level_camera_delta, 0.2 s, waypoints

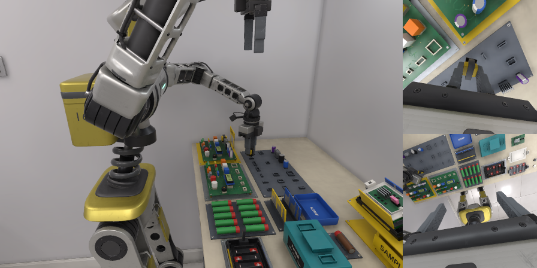R 124 26 660, 0 100 0, 3 0 -100, 110. L 197 461 1016, 1 100 1, 72 -1 69, 27. Base. Camera 523, -1 35 94, 100 3 0

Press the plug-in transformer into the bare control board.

R500500500 L451503468500552501473 B500500500
